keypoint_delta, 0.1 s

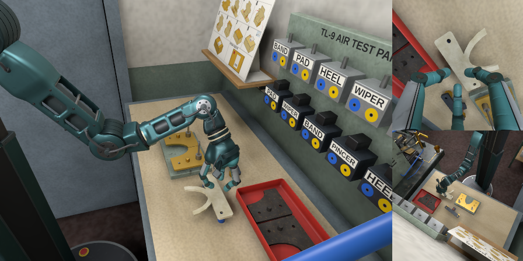R 76 562 537, 0 100 0, -73 0 68, 33, tips 0 -25 153, 21 12 152, -22 13 153. Base. Camera 655, 1 57 82, 100 -1 0

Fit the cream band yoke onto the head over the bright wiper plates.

R500503500506500495495500505t500495500i505503501m495503500 B500500500
